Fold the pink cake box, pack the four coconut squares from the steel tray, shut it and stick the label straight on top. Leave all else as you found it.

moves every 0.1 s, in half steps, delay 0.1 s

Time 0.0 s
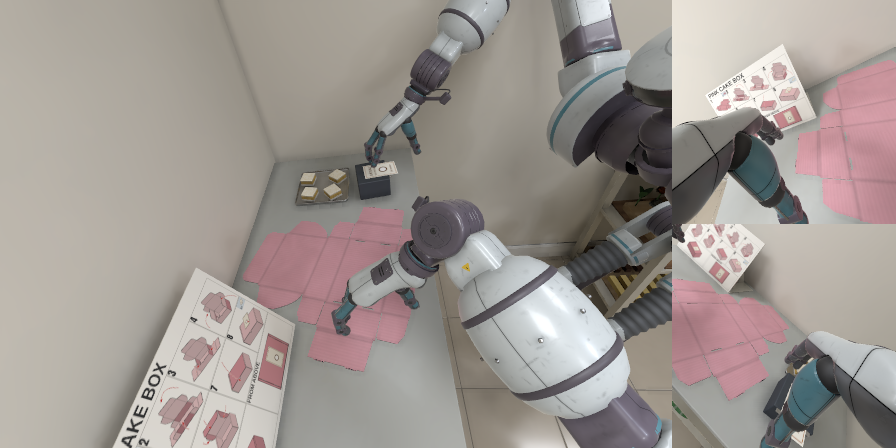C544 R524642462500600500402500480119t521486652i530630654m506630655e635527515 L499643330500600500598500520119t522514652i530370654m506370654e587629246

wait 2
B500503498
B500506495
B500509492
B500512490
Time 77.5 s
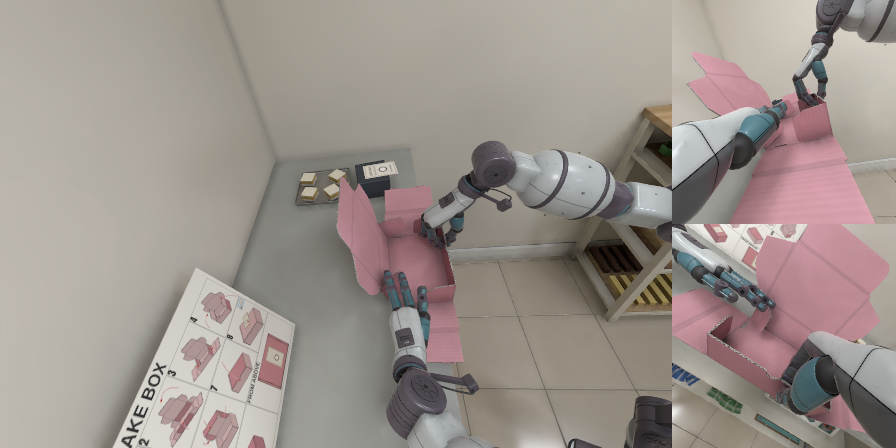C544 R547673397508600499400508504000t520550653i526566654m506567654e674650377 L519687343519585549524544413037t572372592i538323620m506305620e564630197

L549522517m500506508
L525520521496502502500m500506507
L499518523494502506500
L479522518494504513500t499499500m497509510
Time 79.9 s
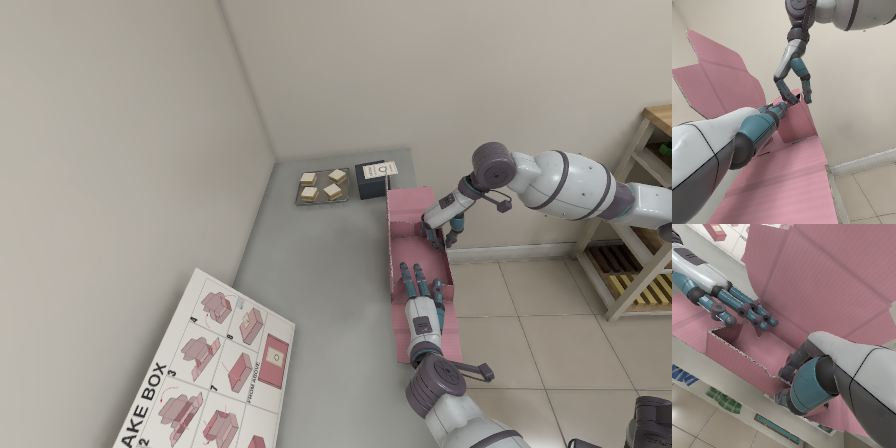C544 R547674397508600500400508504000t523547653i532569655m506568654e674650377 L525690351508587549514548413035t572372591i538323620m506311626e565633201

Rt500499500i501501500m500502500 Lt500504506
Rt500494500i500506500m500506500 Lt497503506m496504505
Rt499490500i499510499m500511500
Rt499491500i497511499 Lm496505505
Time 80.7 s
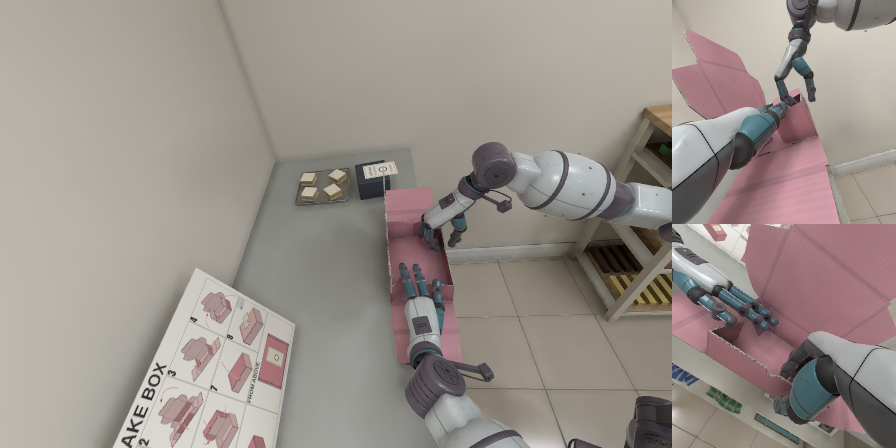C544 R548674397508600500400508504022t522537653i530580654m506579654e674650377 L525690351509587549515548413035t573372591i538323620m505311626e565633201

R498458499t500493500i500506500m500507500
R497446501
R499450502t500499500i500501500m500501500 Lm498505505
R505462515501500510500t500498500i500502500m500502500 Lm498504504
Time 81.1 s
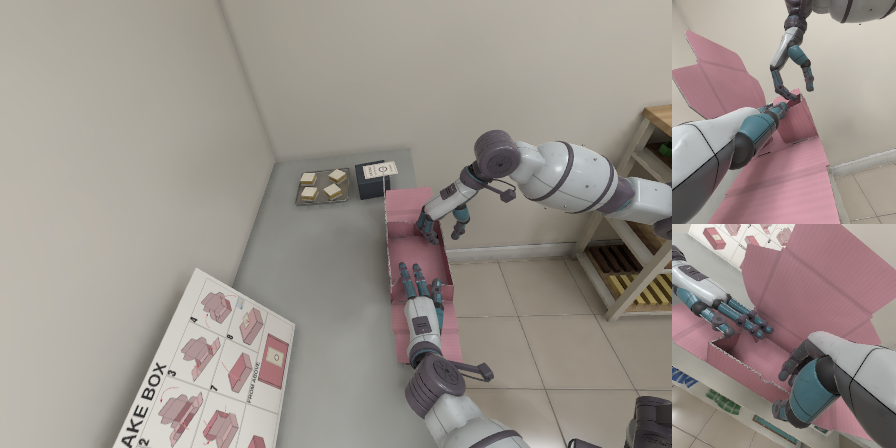C544 R548665397508600500400508504035t522531653i530585654m506586654e673649379 L525690351509587549515548413036t573372592i538323620m505310626e565633201

R513472532500500526500t500499500i500501500m500501500 Lm498504504
R522480543501502536500t500495500i500505500m500504500 Lm498504504
R526482545501502539500t500498500i500501500m500501500
R524484548501502539500t500496500i500504500m500504500 Lt496502506
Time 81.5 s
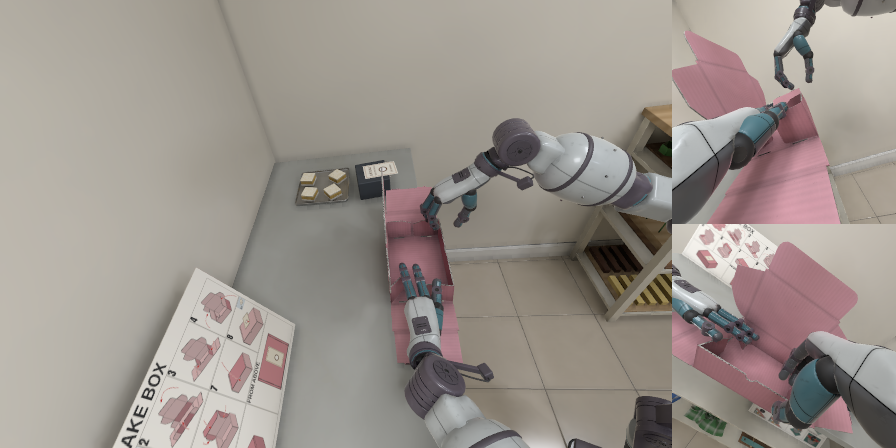C544 R551658403488599501401488505039t522528653i530588654m506588654e681650379 L525690351509587549515548413035t573372592i538323620m506311626e565633201

R520488551500504540500t500499500i500501500m500501500e570514469
R518494557500504540500t500496500i500504500m500504500e566514468 Lt496502506m498504504
R519500562501506539500t500499500i500501500m500501500
R518506571501506539500t500496500i500504500m500504500 Lt497503506
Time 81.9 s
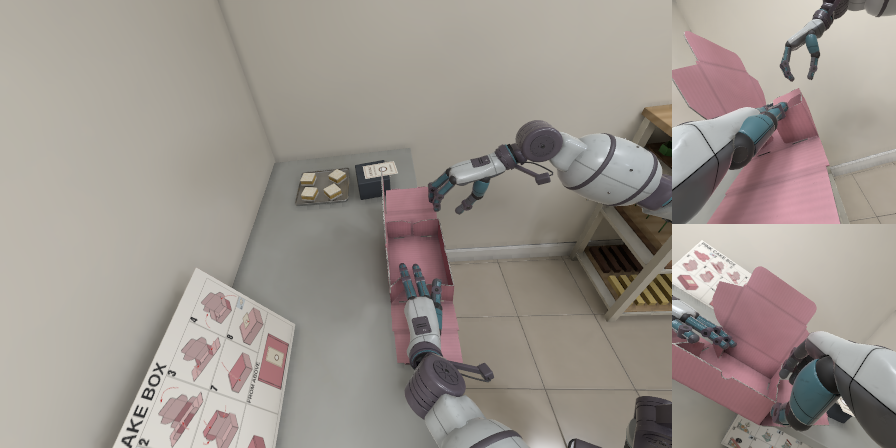C544 R554654414460592502409460507045t521525653i530591654m506591654e697653374 L525690351509587549515548413034t573372592i538323620m506312627e565633201

R514508578500506540500t500499500i500501500m500501500 Lt498503506m498504505
R512518577497506541500t500496500i500504500m500504500e538496496 Lt498503506
R509526570496506540500t500499500i500501500m500501500e524500489 Lt496503507m498504505
R506536561497508538500t500496500i500504500m500504500e500512471 Lm498503504
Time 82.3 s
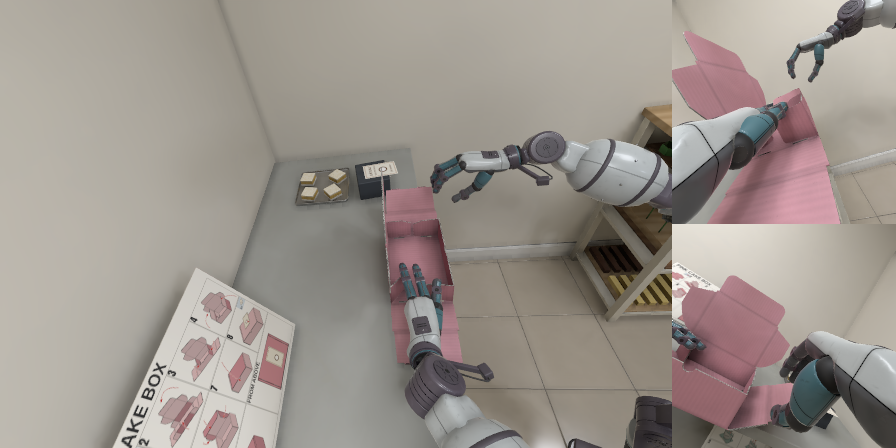C544 R557655430435576503425435510051t521523653i530594655m506594654e707652373 L525690351509587549515548413035t574372592i538323620m506311626e565633201

R500546552497508538500t500493500i500506500m500506500e464530441
R496556543497508538500t500490500i500509500m500509500e425542414 Lt495502506
R493560536497508538500t500489500i500510500m500510500e398538408 Lm498504504
R492548523496506528500t500489500i500511500m500510500e414522435 Lm498504504
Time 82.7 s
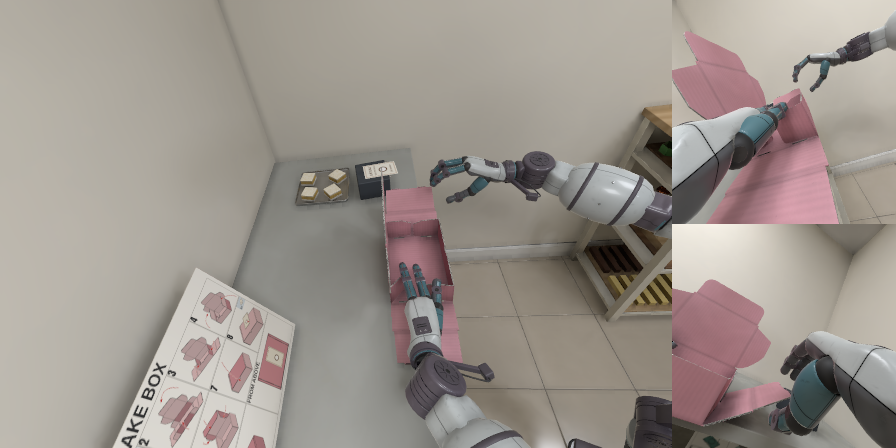C544 R557663440416555505447417515067t521515653i530602655m506602654e700657362 L525690351509587549515548413035t573372592i538323620m506310625e565633201

R494526510m500507500 Lm498504504
hold
hold
R497504501500500500500
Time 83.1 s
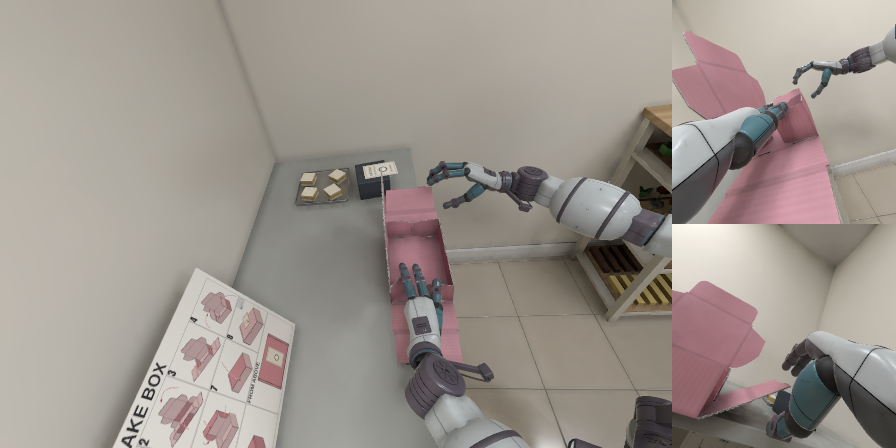C544 R556667442412547506455413517084t521506653i530611655m506610654e689660354 L525690351509587549515548413035t573372592i538323620m506311626e565633201

hold
R486504503e498500506
R456504505e489492528 L498526496492494502500t495502506
R426506507e461488534 L499526494491490503500m498502503
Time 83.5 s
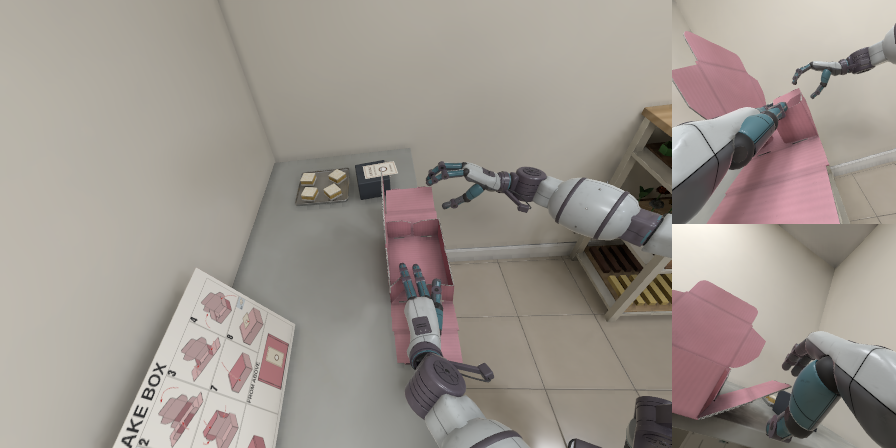C544 R554667442412546506455412517085t521506653i530611655m506610654e689660355 L525690351508587549515548413035t573372592i538323620m506311626e565633201

R411504509e436488525 L497526493490488505500
R415502502498502496500e442488520 L497526493491490503500m498503504
R443476496493504486500 L495526492492494502500
R474448493488508478500 L495526492492496502500m498504504
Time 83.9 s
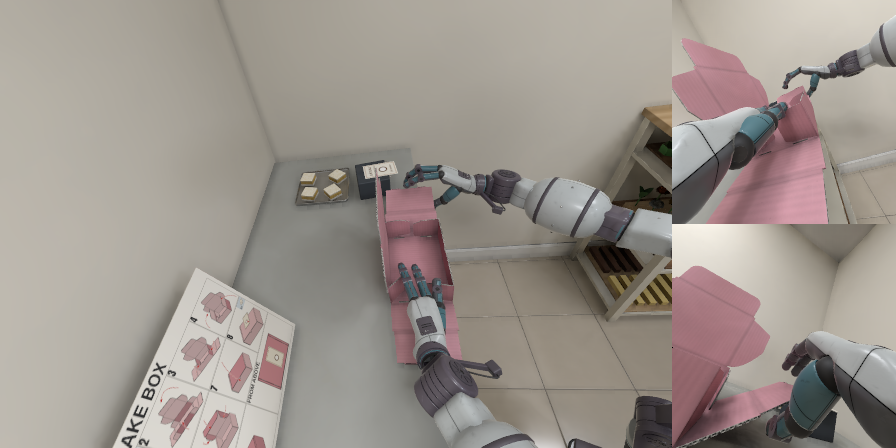C544 R538668443412547505455413518085t521506653i530611655m506610654e678657361 L525690350504587549520548414036t572372592i538323620m507309624e565631198

R492452478491508480500e573480564 L499528494m497504504
R494468465495504485500e561480553 Lm497504505
R491476459496502488500 Lm497504505
R488478459498500489500t501500501 Lt497503506
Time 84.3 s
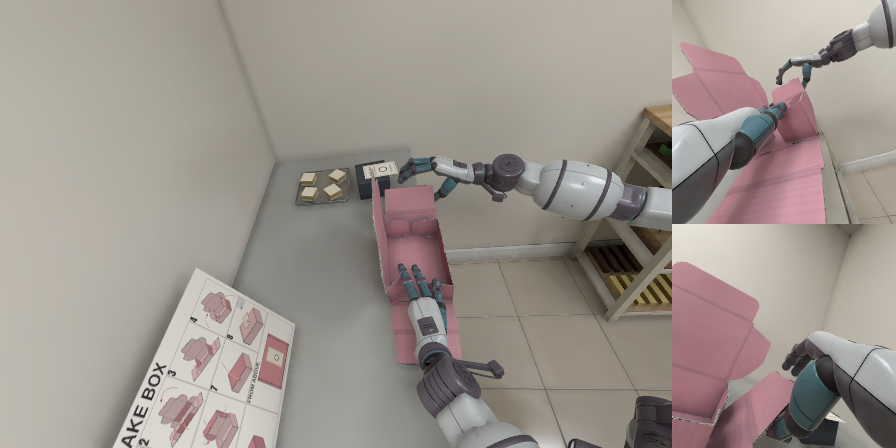C544 R535658439420559506444421526085t521505653i530611655m506610654e690653374 L526690350502587549520548415035t571371592i538323620m506310625e565631198

R488490459503496488500 Lm498504505
R487502458506492483500 Lt497503506m498505505
R484510459507490481500 Lm498504505
R483512463509490482500i500498500m500499500 Lm497506506
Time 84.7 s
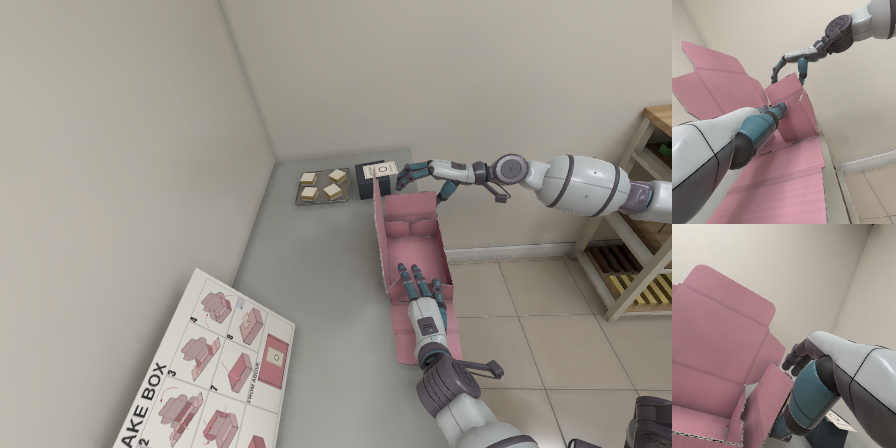C544 R533656429427568505434428522085t521505654i530611655m506610654e693651378 L525690350502587549520548415035t571371592i538323620m507310625e565631198

R486514474511484486500
R491516485514476490500t501507500i499494500m500497500 Lm497505505
R493516493513474494500t501515500i499490500m500494500 Lm497505505
R494518494512476496500t501519499i500487500m500493499 Lm497504505
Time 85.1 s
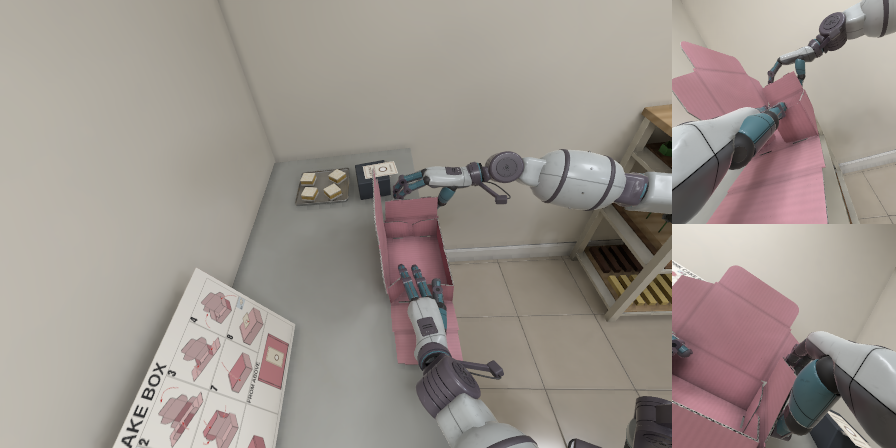C544 R531659423433574503426433505078t522509654i530607655m506608654e692648384 L525690350502587549520548415034t571372591i538323620m507311626e565631198

R495512497507484497500t499495499i501505500m500502500 Lm497504505
Ri501510500
R497502501500498500500t499487500i501513500 Lt498503507
Ri500508499
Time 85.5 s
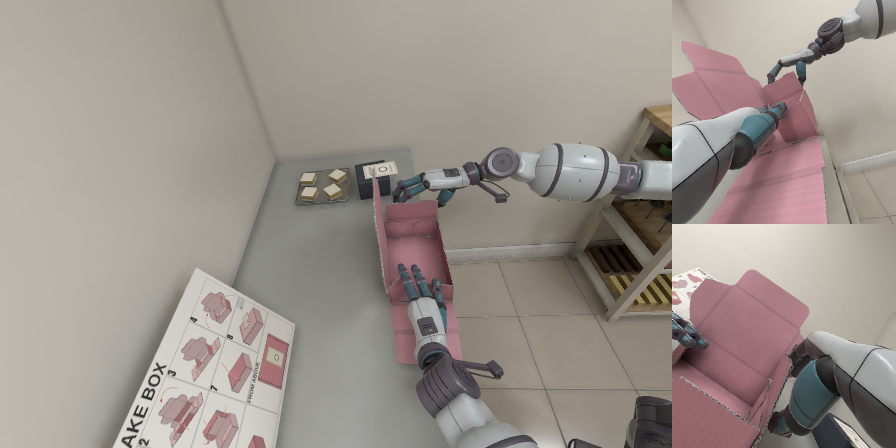C544 R531661422434575500425434495075t521512653i530606655m506608654e693643392 L525690350502587550520548415035t571372591i538323620m507310625e565631198

hold
R496504502i500502500 Lt498503506
Ri501500500 Lt499504507
R494506498504494500500t500504500i500495500m500497500 Lt499505507m497504505
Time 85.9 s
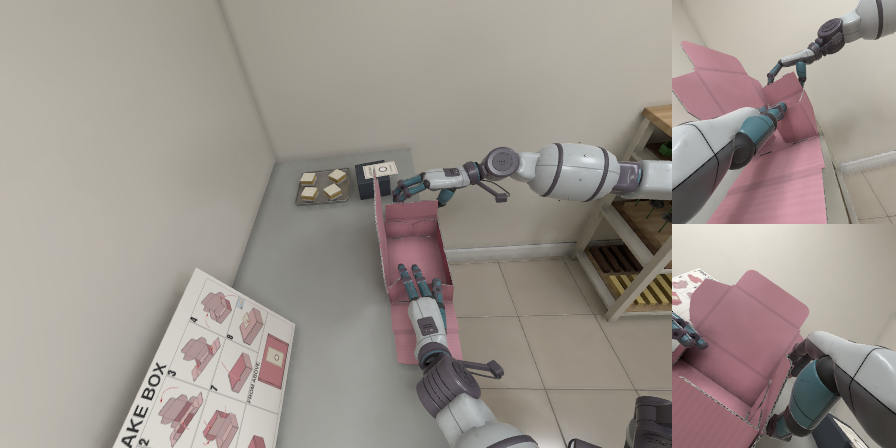C544 R531660422434575500425434495084t521507653i530614654m506609654e693643392 L526690350502587550520548415034t572371592i538323620m506311626e565631198

R490510494514482504500i500494500m500496500 Lt499506508
R487512491521474509500t500504500i500493500m500495500 L496528495
R485514493522472510500t500504500i500493501m500495500 Lt498504508m496503503
R487514491521472509500t500504500i500493501m500496500 Lt500504507
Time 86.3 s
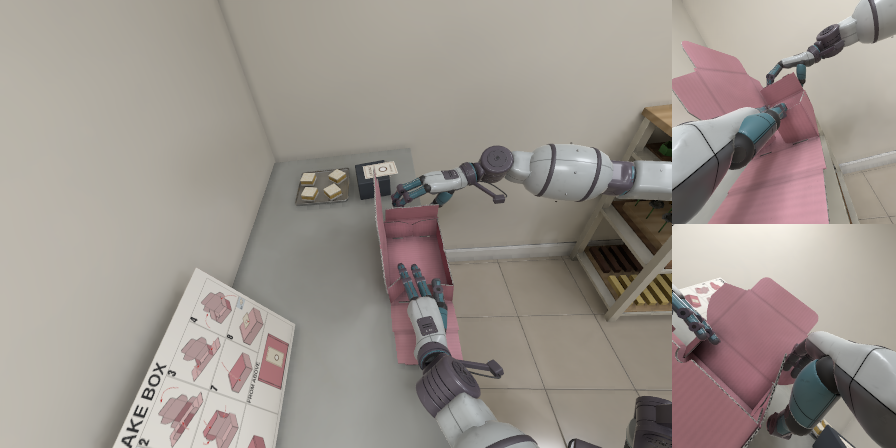C544 R529661421431572499429432481077t521510653i529609654m506605654e690643392 L525690350502587550520548415036t571373593i538323620m507310626e565631198

R485512490521472509500i501494500 Lt499504506
R485514490523474508500t500504500i501496500m500495500 Lt500504506m497505505
R487518491526476507500i501496500 Lt500504506m498505505
R488518492529478507500t500504500i501495500m500495500 Lt498503506m498506506
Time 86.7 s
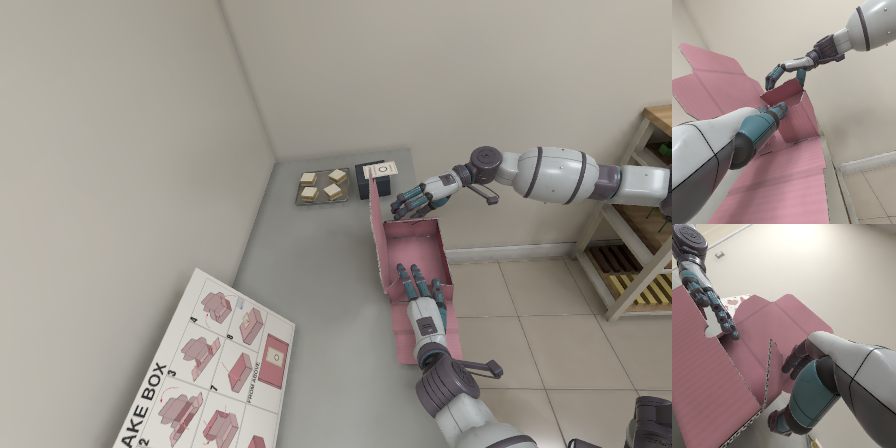C544 R526664418426567497442433453066t521515653i529604655m506600654e682644389 L525690350503587550521548415036t572373593i538323620m505310625e565631198

R489520491529478507500t500504500m500496500 Lt499504506m498505505
R488520490527478506500i501495500 Lm498505505
R488520492527480506500t500504500i501495500 Lt499503505m498505506
R490520494527480506500t500504500i501495500m500497500 Lt500504505m498505506
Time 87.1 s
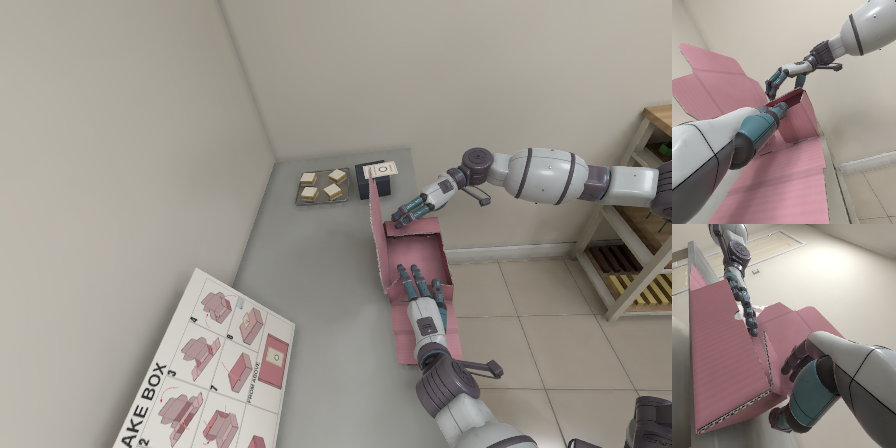C544 R524667416422562499455443431058t521519653i529599655m506595654e676643389 L525690350502587550521548415035t572373592i538323620m506312626e565631198

R492520497528482504500t500504500i501495500e484484518 Lt501504505
R492522502531484501500t500504500i501500500m500495500e488482523 Lm498504505
R493524503530484498500t500504500i501501500 Lt504504505
R492526502529484500500t500499500i501499500m499500500
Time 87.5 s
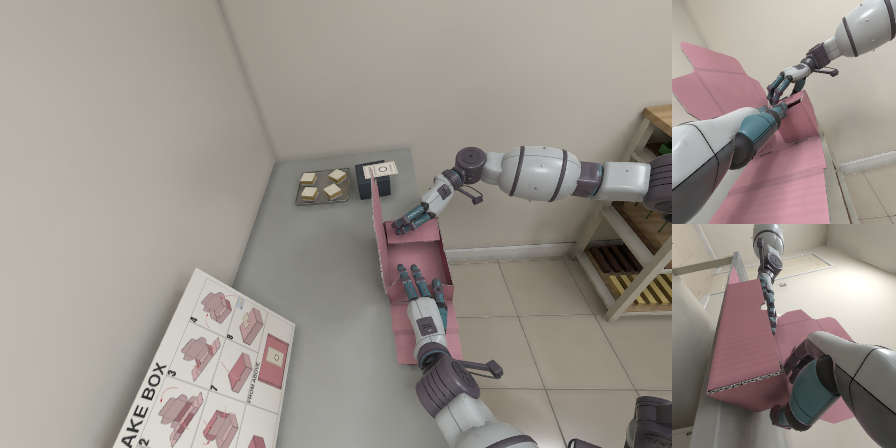C544 R523669416420559501466456417051t521523653i529597655m506592654e673641392 L525690350502587549520548415036t572373592i538323620m507311626e565631198

R491522503531484501500t500504499i500495500m500500499 Lt501504505m497505505
R491522503530482498500 Lt497503505
R490520505528480497500t500505500i500495500m500499500
R488524507529478495500t500503500i501496500m500498501 Lt501504505
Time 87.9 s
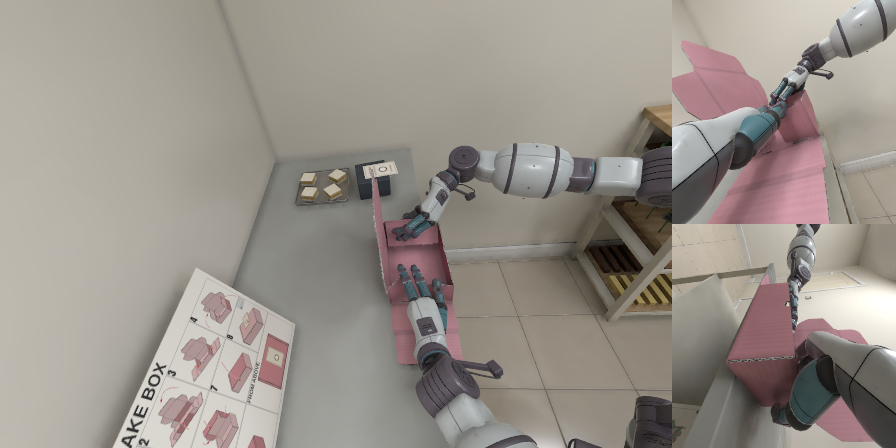C544 R522674416419558504479478405045t521527653i529596655m506590654e670638395 L525690350502587549521548415035t572372591i538323620m507311626e565631198

R487524509530478493500t500502500i501496500 Lt503504506m496504505
R485520509525482495500t500503500i501495500m500497500 L498520496t496502507
R481516507516490494500t500504499i500494499m500497499 L498506496t499504506
R482510505508496495500t500506499i500494499m500496499 L498500496t494502506
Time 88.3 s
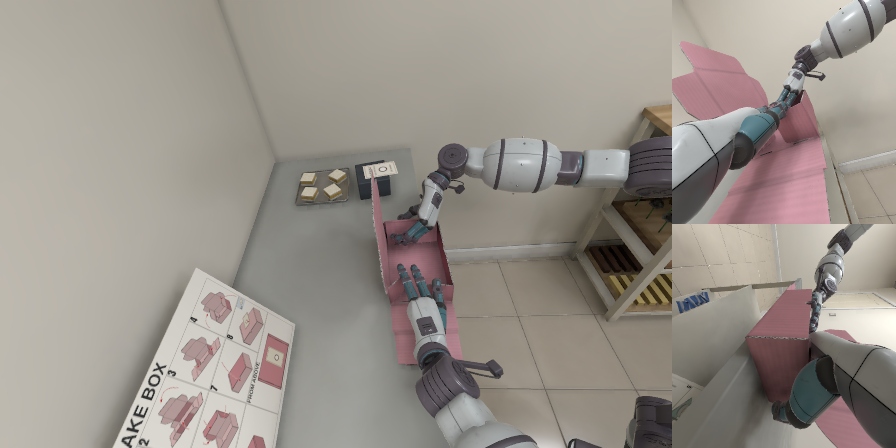C544 R520678417420560504492496400040t522530653i530593655m506588655e663633399 L525690350502587549521548415036t573372592i538323620m506310625e565631198

Rt500506499i500494499 Lt494501504
R496502502501500498500t500505500i500494500m500497500 Lt499502503
Rt500505499i500494499m500497499 Lt499502503m499502502
Rt500506499i500493499m500496500 Lt499501502m499501501
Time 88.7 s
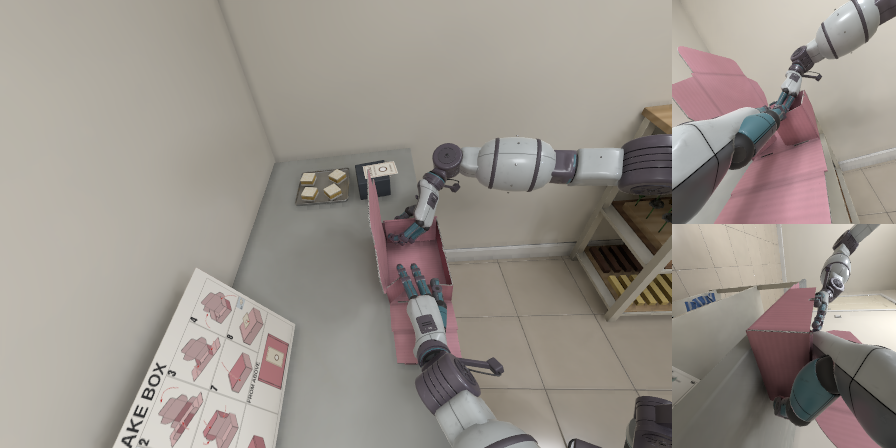C544 R517678418421561504494500400028t522537652i530588654m506584654e660632400 L525688350502588548520546414036t569374596i538323620m504313629e564631197

Rt501506499i500492499m500496500 Lt500501502m500501500
Rt501506499m500497500 L499512497t500500501m500500499
R496506500t501506499i500492499m500496500 L499508497t499500500m500499499
R493506500t501508498i500492498m500496499 Lt498499500
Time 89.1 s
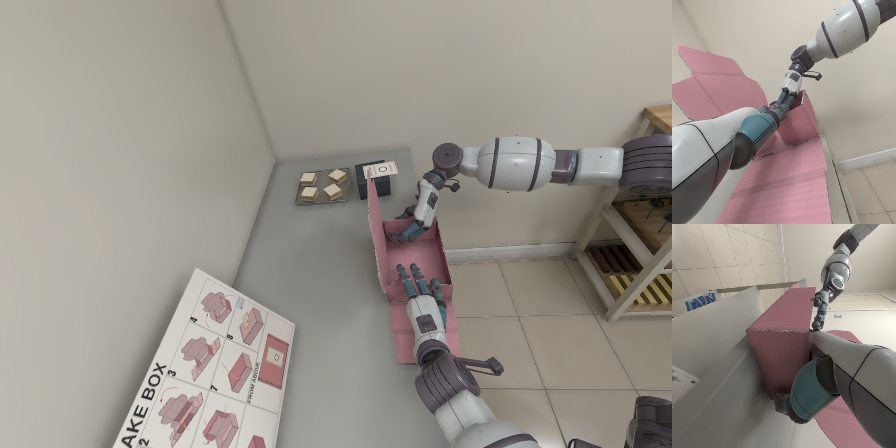C544 R517678418421561505494500400018t522542651i530583654m506579653e660632400 L525688350502588547520546414035t570374596i538323620m505313628e564631197

R496506500500498500500t501509498i500493498m500496499 Lt498499499m501499499
Rt501510498i500493499m500496499 Lt499499499m501499499
Rt501510497m500496499 Lt498498498
R501508498499500502500t501510497i500494499m500495499 Lt499498498m501499499
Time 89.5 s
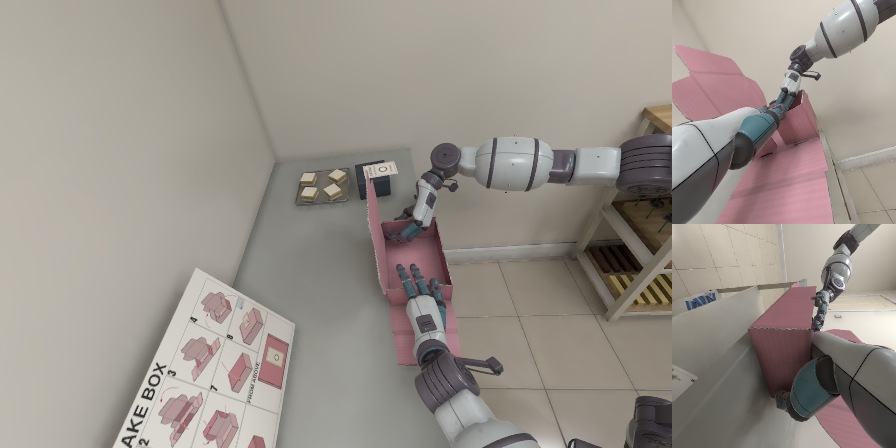C544 R516679418421561504495500400009t522547651i530577653m506576653e659631400 L525688350502588547521545413035t569372594i538323620m506311627e564631197

R501518498500500504500t502511496i499493498m500494498 Lt499498498
R502522497500500504500t502512496i499493498m500493498 Lt499499498
Rt502513496i500493498 Lt500499499
R501520498501500503500t503514495i500493498m501493498 Lt498499500
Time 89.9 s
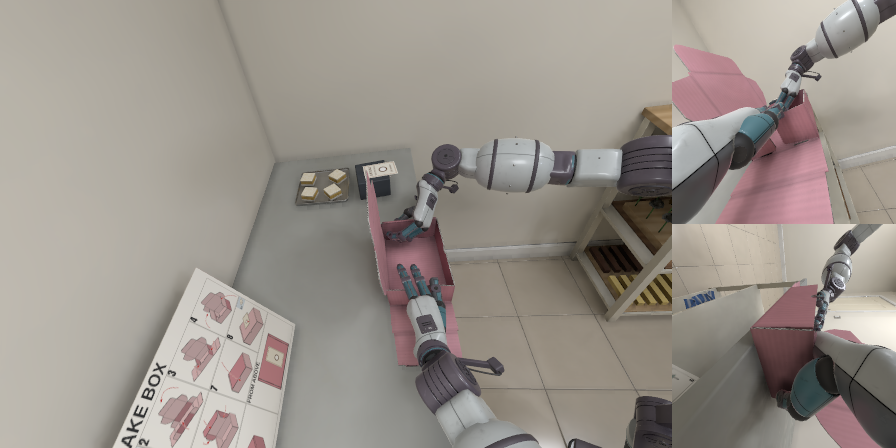C544 R516679418420560504495500400006t521548650i529574653m505574653e659632399 L525688349502589546521545413033t568370591i538323620m506311626e564631197

Rt504516495i500492498m501493498
Rt503516495i500490497 Lt501501500
R501524498t503517494i500489496m500492497
R501532498499500509500t504519493i500488496m500491497 Lt503502501
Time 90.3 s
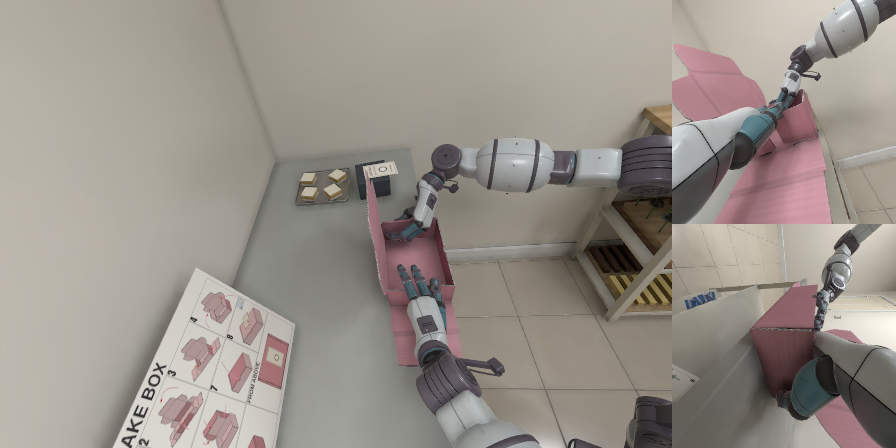C544 R516679418420560504495500400006t520548651i530574653m506574654e659632399 L525689349502589546521545413033t568370590i538323620m506311626e564631197

R501536498501500510500 Lt499501502
Rt504521492i500487496 Lt497500502
hold
Rt505522491i500487495m501491496 Lt497500502
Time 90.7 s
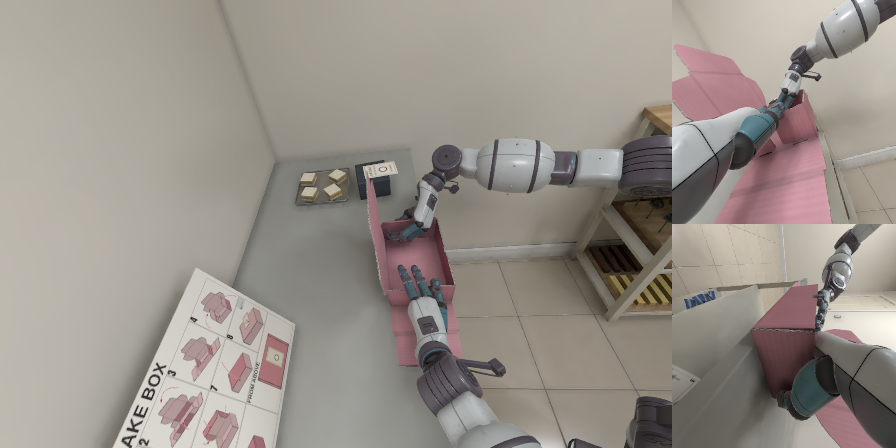C544 R516679418420560504495500400005t520548651i530573653m505573654e659632399 L525689349502589547521545413033t567370591i538323620m506311626e565631197

Lt498500502
R500536500t505524490i500485494m501490496
R500542500500500514500
R500546500t506525489 Lt501501501
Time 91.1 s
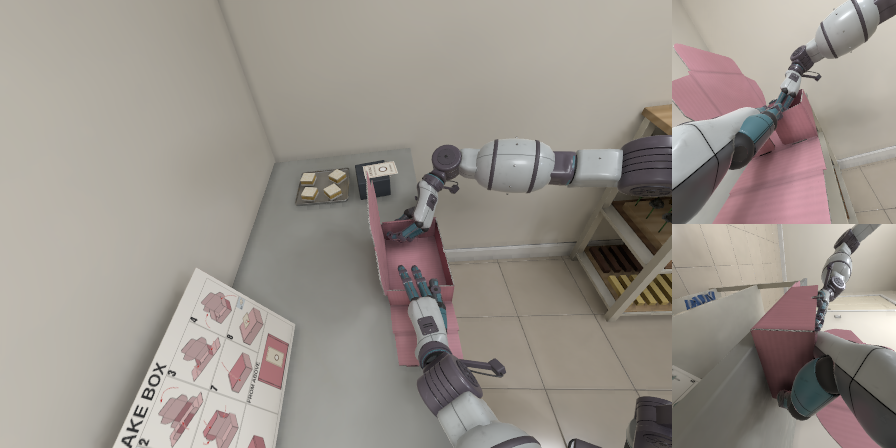C544 R516679418420560504494500400005t519548651i530573653m506573654e659632399 L526689349502588547521545413032t565370592i538323620m506311626e565631197

Rt506526489i499484494m501489496 Lt503502500
hold
R500546500t506528488i500483493m501489495 Lt501501501
hold
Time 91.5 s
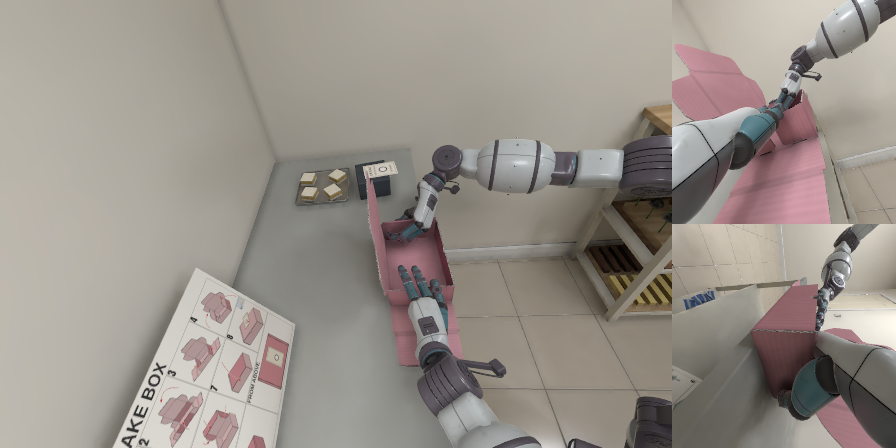C544 R517679418420560505494500400004t518548651i529573653m506573654e659632399 L526689349502588547521545413033t566371591i538323620m506311626e565631197

R500540500t507529487i500482493m501488495 Lt500500501
R497528501501496510500 Lt499500501
R494516498501494506500
R491500499501494503500
R491492499500496500500t505518493i500490496m500493497
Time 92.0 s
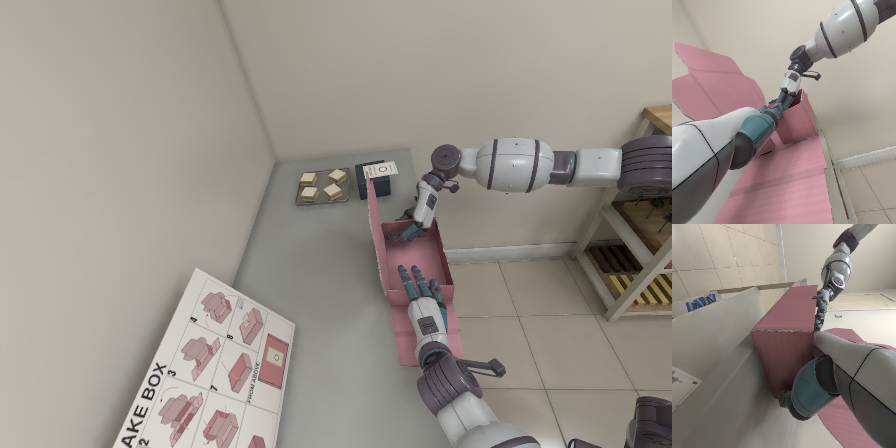C544 R517680418421562504494500400003t517549650i529572653m506573654e659632399 L526689349503588547521545413033t566370592i538323620m506311626e565631197

Rt500503499i500498499m500499499
R497496498t499499500i500500499m500501500
Ri500501500
Rt499500500 Lt503500500
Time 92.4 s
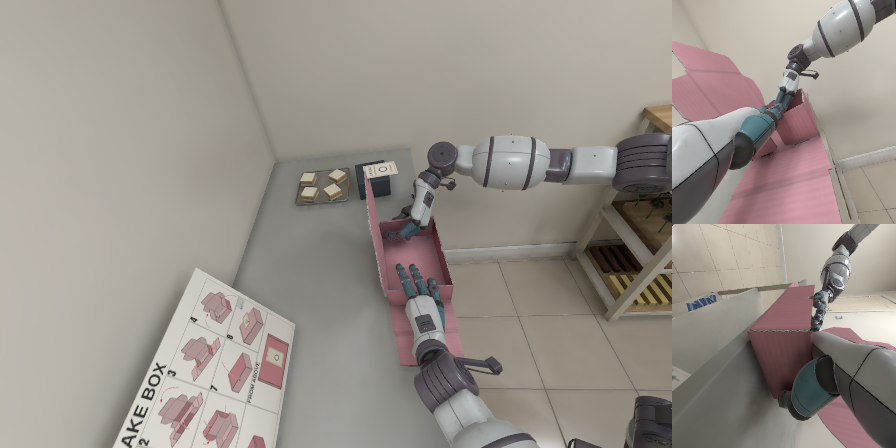C544 R515678418422562503496500400006t518547651i529573653m507574654e657631400 L524688349502589546521545413033t566370593i538323620m506311626e564631197

Rt499500499i500501500m500501499 Lt504500499
Rt499497500i500503500m500504500 Lt505501499
Rt500497500i500503500 Lt505502499
Rt500497500i500503500m500503500 Lt504502500
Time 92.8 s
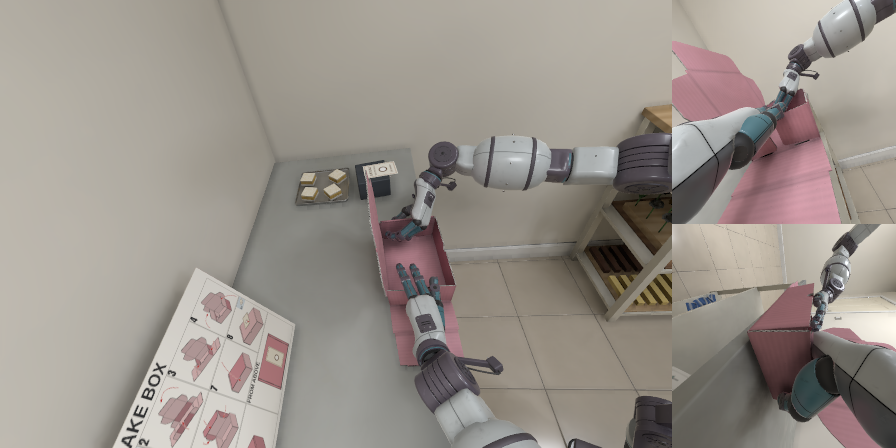C544 R515677417421562503496500400011t517545651i530576653m507576654e657631400 L524688350502589546521545413033t570371591i538323620m506311626e564631197

Rt500499499m500500499
Ri499499499 L506506499499500497500t501501501
Rm500499500 L510504499498500492500t501501501e494496498
Rt503495502i500504501m499502501 L510504499498500492500
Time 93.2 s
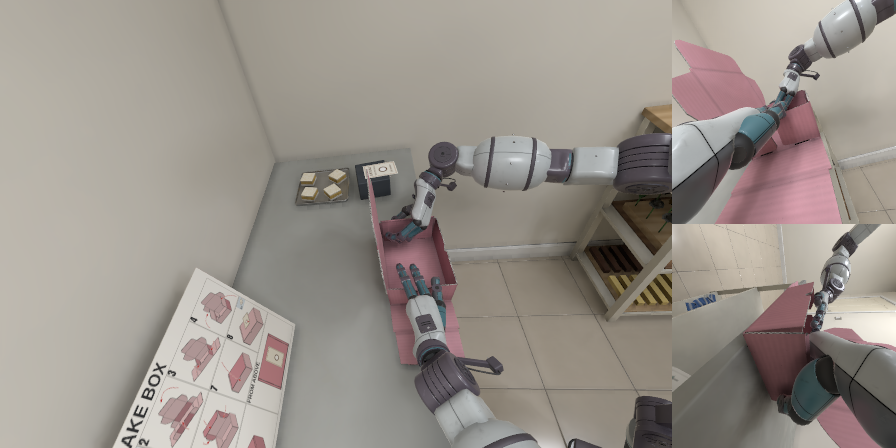C544 R515678417421562503496500400017t517542650i529580653m507578653e657631400 L525688349503588547521545413035t573372591i538323620m506311626e564631197

Rt505499502i501502501m499501501 L507504500499500494500t501501501
Rt504505500i501497500m500499500
Rt503512497i500491498m500496498
Rt501508498i500493499m500498499 Lt503501500
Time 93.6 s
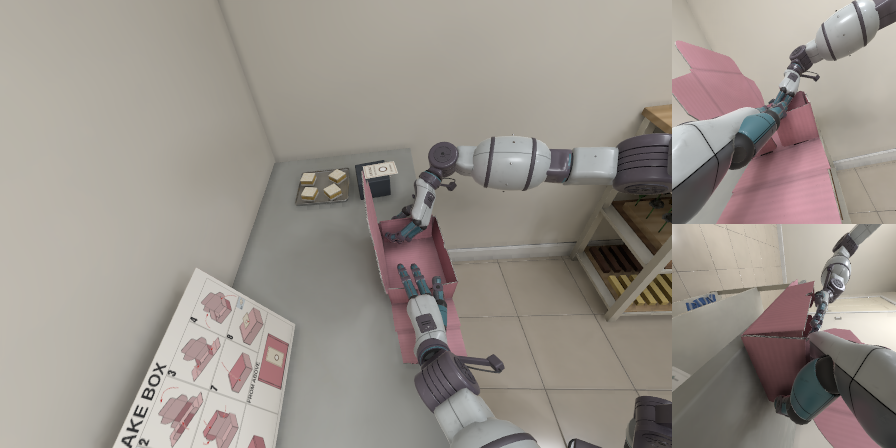C544 R515678418421562503496500400021t521539652i530582654m506579654e657631400 L526688350507589546523543413035t573373592i538323620m506311626e563630197

Rt501504499i500496499 Lt501500500
Rt500499501i500499500m500500501 Lt500499500
R502508497t500497501i500501500 L503506499
Rm500500501 Lt497499500
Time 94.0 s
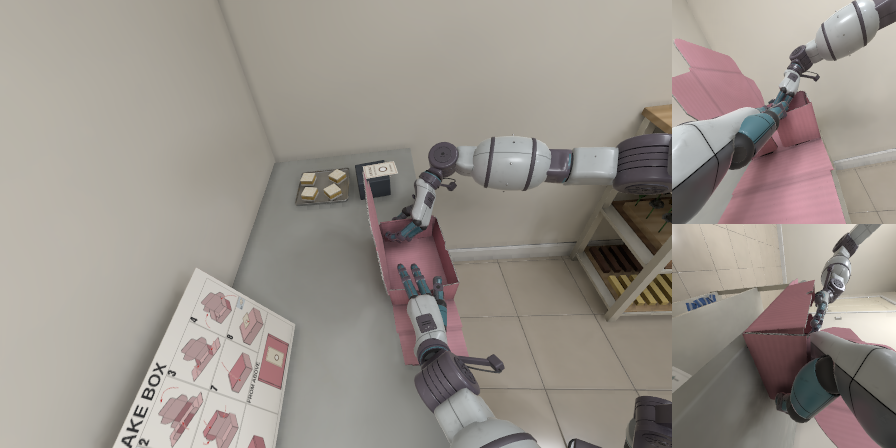C544 R515678417421562503496500400014t521543651i530578654m506577653e657631400 L526688350507589546523543413036t575373592i538323620m506311626e563630197

L503506499
Rt500499500i500501500
R502504501t501499501
hold
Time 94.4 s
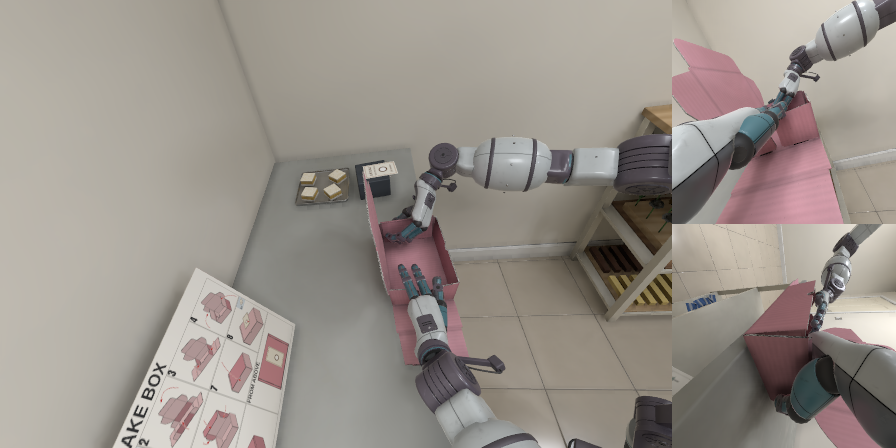C544 R516678417421562503496500400018t521540652i530580654m506577654e658631400 L527688349507589546523544413035t572372591i538323620m506311626e564630197

hold
R499506502500494500500t500496500i500499501m500503500
R496506502499490502500t500501500i500502501m500501500
Rt500504500 Lt500500501
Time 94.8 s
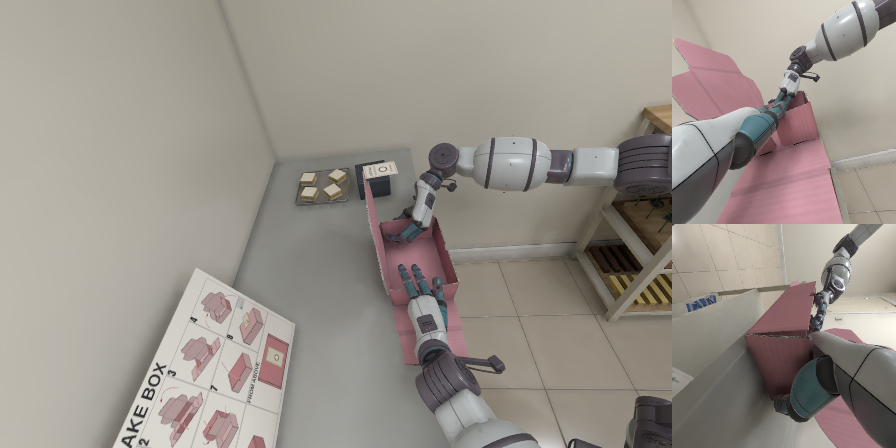C544 R516679417421562501498500400021t521539653i530581654m506578655e657631400 L527688349507588546523544413034t572372591i538323620m506311626e564630197

R498504499500498500500t500504500
R500502500t500504500
Rt501505498i500494498m500498499
Rt502519494i500485496m500493498
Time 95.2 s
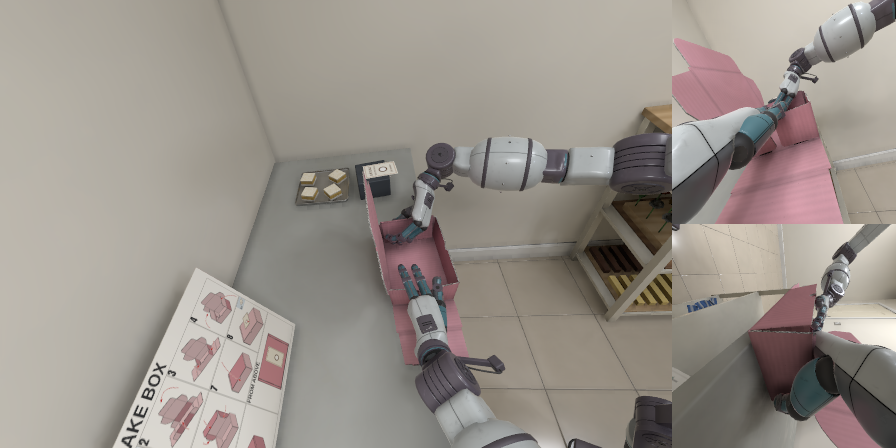C544 R515679417421561499501500400020t521541653i530584655m506579655e655630400 L527688349507588546523544413034t573372591i538323620m506311626e564630197

Rt504531487i500477492m501488495 Lt500501501
Rt504534485i499479492m501489495
Rt504528487i499484494m501489495
Rm500489496
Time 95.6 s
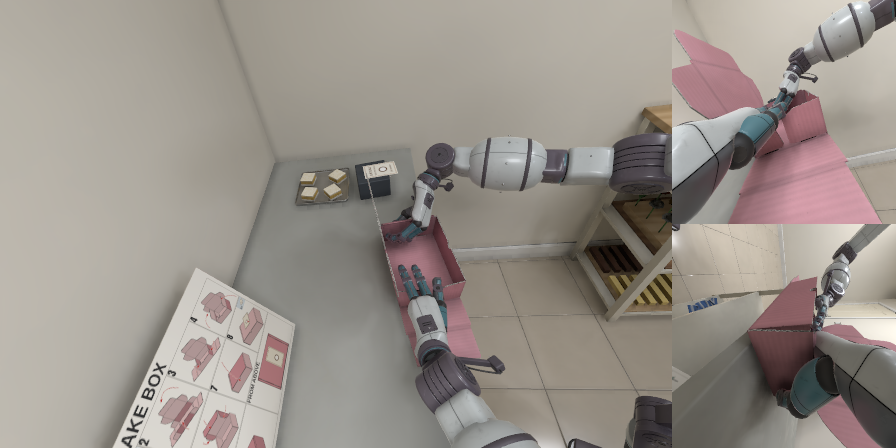C544 R515679417421561499501500400004t522550651i530573652m506575653e655630400 L527689349507589546523543413035t572372592i538323620m506311626e564630197

R500504500 Lt500499500
R500512500500500504500t504528487i500483494m500488495
R503518499500500507500
R503518499 Lt499499500
